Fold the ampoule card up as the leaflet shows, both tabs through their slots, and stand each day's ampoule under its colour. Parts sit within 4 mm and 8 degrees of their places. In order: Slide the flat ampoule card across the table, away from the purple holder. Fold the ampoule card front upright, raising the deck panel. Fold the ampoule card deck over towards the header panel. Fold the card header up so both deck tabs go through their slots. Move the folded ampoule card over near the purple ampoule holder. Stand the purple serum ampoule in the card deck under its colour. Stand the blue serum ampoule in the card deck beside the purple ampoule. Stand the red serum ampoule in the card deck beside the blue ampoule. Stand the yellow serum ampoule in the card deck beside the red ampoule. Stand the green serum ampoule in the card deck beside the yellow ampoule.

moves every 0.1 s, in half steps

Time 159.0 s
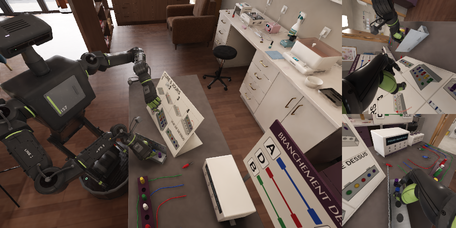C550 R478691351540587531561500421006t515532624i516561626m507545563r490543556l478542551e392650298 L484662403557582494510500599024t515480624i515426626m507457574r490460566l479461559e445640500

Rt500493500i500506500m500499505r500498504l501498503
Rt500496500m500499504r500499504l500499503
Rm499499507r500498507l500499504
R496494499r500500504l500499502
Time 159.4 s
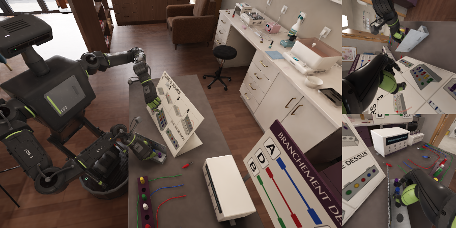C550 R478691351539587531561500421013t515528624i516567626m506544569r490541562l478541555e392650298 L484662403557582494510500599024t515480624i515426626m507457574r490460566l479461559e445640500

R489480492m500501504r500500503l500500502
R481466483t499497500i499502500m500500502r500500502l500500502e491478481
R483466466500500498500m500500502r500500502
R487476451502500498500t500497500m500500502r500500502l500500502
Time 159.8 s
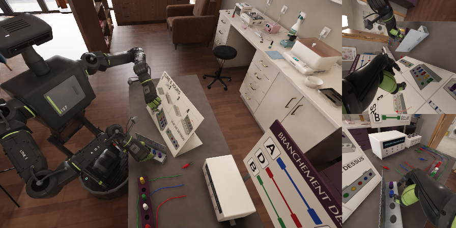C550 R475686346540586531561500421016t515525624i515569626m506544572r490541564l478540557e389647294 L484662403557582494510500599024t515480624i515426626m507457574r490460566l479461559e445640500

R488484431503500495500m500500502
R490484415503500495500m500500502r500499501l501500501e447486455
R488486407503500495500r500499501l501499501e445482457
R487486401503502495500e442484460
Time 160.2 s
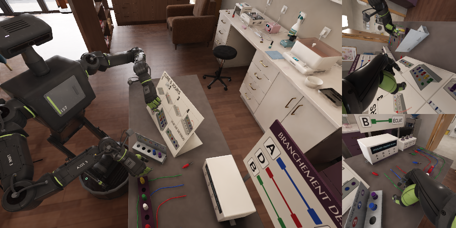C550 R474683327543584533561500421017t515524624i515569626m506544574r490540566l479540559e378644285 L484662403557582494511500599024t515480624i515426626m507457574r490460566l479461559e445640500

R487488401503502495500e442486466
R487490399503500493500e443486470
R487492399503500493500e444488474
R487496399503500495500e453490481
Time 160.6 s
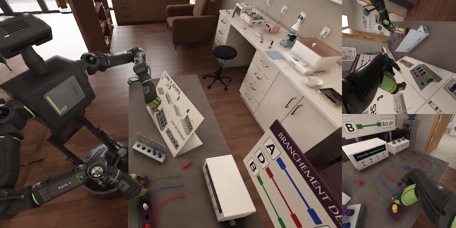C550 R473681305546582535561500420017t515524624i515569626m506544574r490540566l479539559e365641278 L484662403557582494510500599024t515480624i515426626m507457574r490460566l479461559e445640500

R487500401503500495500e457490484
R487502399503502493500e464490487
R487504401503502493500
R488504403503500493500
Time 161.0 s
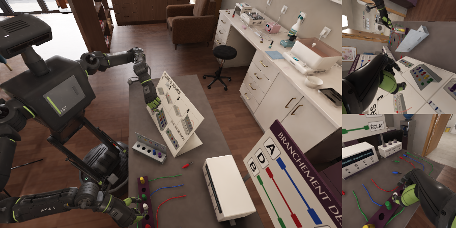C550 R471682282549579537560500420017t515524624i515569626m506544574r490540566l479539559e357639274 L484662403557582494510500599024t515480624i515426626m507457574r490460566l479461559e445640500

R489506413503500495500
R491504425501502496500
R492502445501502496500
R494502460
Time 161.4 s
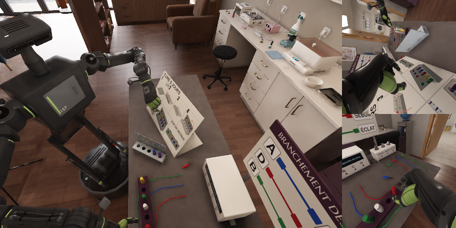C550 R470684267551577538560500420017t515524624i515569626m506544574r490540566l479539559e354638274 L484662402557582494510500599024t515480624i515426626m507457574r490460566l479461559e445640500

R497500476
R498498488
R497498496
hold
hold
